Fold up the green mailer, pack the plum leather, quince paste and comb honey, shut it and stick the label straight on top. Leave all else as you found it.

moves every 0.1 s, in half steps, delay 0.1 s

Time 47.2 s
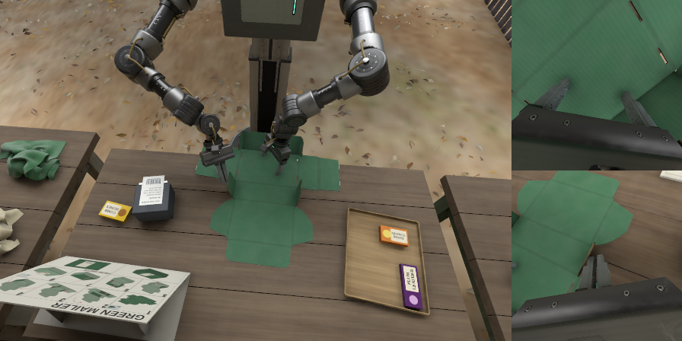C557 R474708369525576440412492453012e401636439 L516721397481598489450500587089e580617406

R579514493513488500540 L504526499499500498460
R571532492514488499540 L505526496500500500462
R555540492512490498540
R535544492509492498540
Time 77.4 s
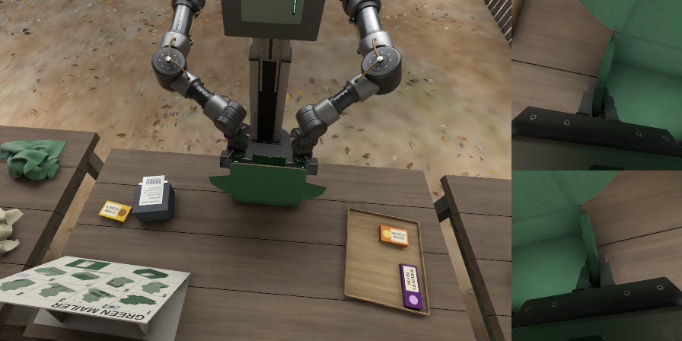C557 R481716372492592461401495509011e435628421 L542717366503592460401506508013e589616406

R501530502 L497528500
R500532500 L497532500
R500536500 L499536498
R502540499 L499540498
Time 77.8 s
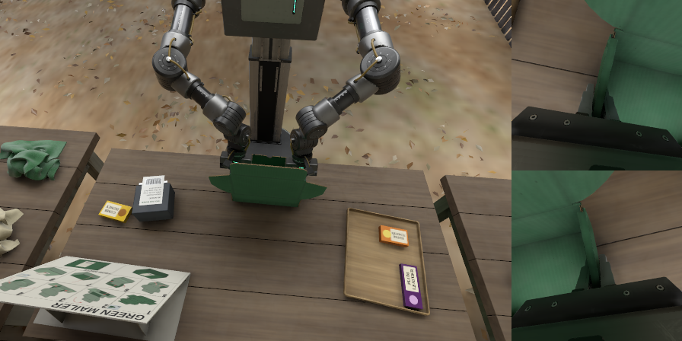C557 R481717372492592461400496509012e435629422 L542718367502592461401506508013e588617406

R502544499 L497542497
L497542497
hold
R500540497
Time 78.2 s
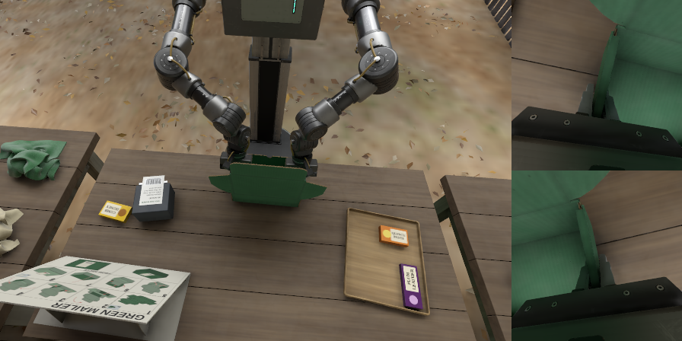C557 R482718372493593463400496509012e436629422 L542719367503593464400506508013e588618407

hold
hold
hold
hold
